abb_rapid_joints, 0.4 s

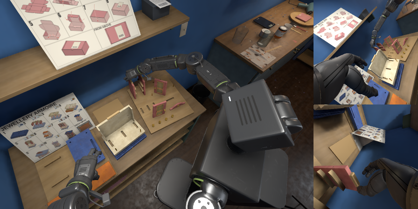R joints 82 44 -107 60 108 -20 -61, 705 -322 225, 45 -30 -84, 55 83 0, 32, tips 13 17 105, 20 62 105, 6 62 105, -9 33 55, -18 33 50. L joints 77 82 -57 118 114 -62 -20, 441 251 474, 11 -17 -98, -55 81 -21, 66, tips 13 0 105, 20 -79 105, 5 -78 105, -8 -34 55, -18 -33 50. Torso joints 910. Base. Camera 221 258 1069, 22 -48 -85, -89 -46 4
T_ROB_R: MoveAbsJ [82.0,43.6,-106.8,59.6,107.6,-20.1,-61.0], vmax, fine, tool0;
T_ROB_R: g_MoveTo 32.5;
T_ROB_R: Set_thumb [12.9,16.8,104.6];
T_ROB_R: Set_index [19.9,61.7,105.4];
T_ROB_R: Set_middle [5.7,62.0,105.4];
T_ROB_R: Set_ring [-8.7,33.3,55.3];
T_ROB_R: Set_little [-18.0,32.8,50.1];
T_ROB_L: MoveAbsJ [77.1,81.9,-56.9,118.5,114.2,-62.2,-20.1], vmax, fine, tool0;
T_ROB_L: g_MoveTo 66.2;
T_ROB_L: Set_thumb [12.7,0.1,104.7];
T_ROB_L: Set_index [19.9,-79.0,105.4];
T_ROB_L: Set_middle [5.0,-78.3,105.3];
T_ROB_L: Set_ring [-8.1,-33.9,55.1];
T_ROB_L: Set_little [-17.9,-32.9,50.4];
Set_torso [910.2];
Set_base [0.0,0.0,0.0];

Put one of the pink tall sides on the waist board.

T_ROB_R: MoveAbsJ [76.1,41.5,-102.4,54.8,110.3,-19.0,-67.3], vmax, fine, tool0;
T_ROB_R: g_MoveTo 19.6;
T_ROB_R: Set_thumb [13.0,23.9,104.6];
T_ROB_R: Set_index [19.9,54.4,105.4];
T_ROB_R: Set_middle [5.7,54.7,105.4];
T_ROB_R: Set_ring [-8.8,33.9,55.5];
T_ROB_R: Set_little [-17.5,32.7,49.5];
T_ROB_L: g_MoveTo 65.9;
T_ROB_L: Set_thumb [12.7,0.8,104.1];
T_ROB_L: Set_index [19.9,-78.2,105.2];
T_ROB_L: Set_middle [5.0,-78.5,105.3];
T_ROB_L: Set_ring [-8.1,-33.9,54.4];
T_ROB_L: Set_little [-17.7,-33.0,50.4];
Set_base [-0.1,-0.1,0.0];
